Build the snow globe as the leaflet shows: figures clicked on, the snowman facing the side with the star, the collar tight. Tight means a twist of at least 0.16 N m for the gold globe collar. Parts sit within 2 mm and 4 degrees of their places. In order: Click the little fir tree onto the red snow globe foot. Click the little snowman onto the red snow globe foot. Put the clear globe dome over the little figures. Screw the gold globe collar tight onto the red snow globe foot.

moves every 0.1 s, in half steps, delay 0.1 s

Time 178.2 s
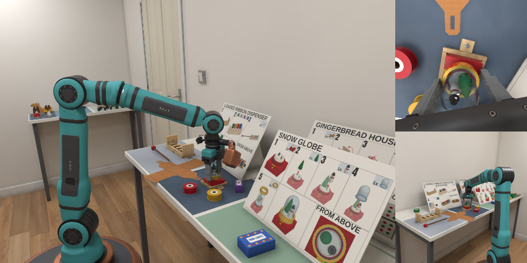C515 R512628538500600500548500588069

R498496499500366500500
R496496500502368500500
R496496499502368500500
R498498499502366501500
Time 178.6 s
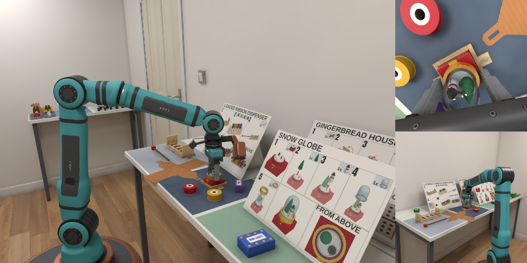C515 R512627538499600500468500595069

R498498499503366499500
R499498499501366499500
R497496500502366499500
R497496499500366500500
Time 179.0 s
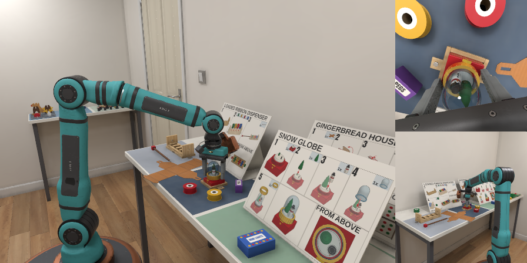C515 R512627538500600500408500540069

R498496500500376502500
R498498500500400502500
R498498500500428500500
R498498499500460500500
